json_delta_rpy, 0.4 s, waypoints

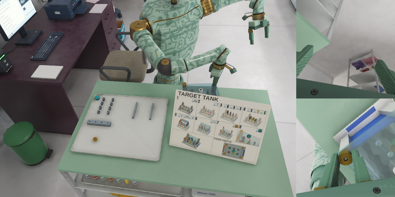R 484 15 112, -2 0 -100, 54 -84 -1, 23. L 428 378 231, 38 0 -92, 0 100 0, 110. Base. Camera 1189 -738 1056, -62 28 -73, 49 87 -8

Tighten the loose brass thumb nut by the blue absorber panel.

{"right": {"position": {"x": -0.6, "y": 0.1, "z": 0.5}, "rotation": {"roll": 0.0, "pitch": 0.0, "yaw": -48.6}, "grip": 0.00}, "left": {"position": {"x": 0.1, "y": 0.0, "z": -0.1}}}
